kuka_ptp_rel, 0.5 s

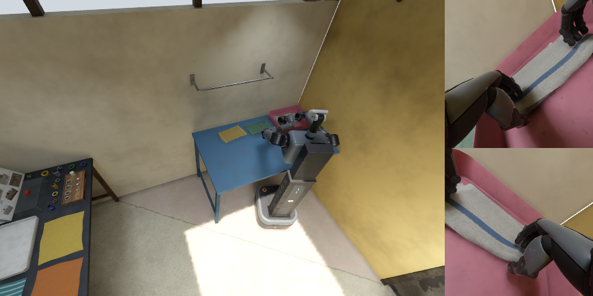R joints 39 32 -27 73 41 -52 5, 743 -229 41, 12 4 -99, 94 32 13, 42, tips 17 17 123, 26 76 124, 6 75 124, -15 75 121. L joints 51 14 -60 75 7 -77 79, 667 -36 40, 12 1 -99, -97 -19 -12, 41, tips 17 -18 123, 26 -76 125, 6 -75 124, -15 -75 121. Torso joints 629. Base. Camera -977 704 1469, 66 -3 -75, 0 -100 5

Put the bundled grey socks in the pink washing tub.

R: PTP_REL {A1 1.12, A2 0.28, A3 -0.36, A4 -0.59, A5 1.14, A6 -3.19, A7 -0.06}
R: GRIP(40.7)
R: SET_thumb({thumb_x 0.0, thumb_y 1.1, thumb_z -0.1})
L: PTP_REL {A1 0.28, A2 -0.48, A3 1.29, A4 0.11, A5 2.89, A6 -1.51, A7 -1.79}
L: GRIP(40.3)
L: SET_index({index_x 0.1, index_y 0.9, index_z -0.1})
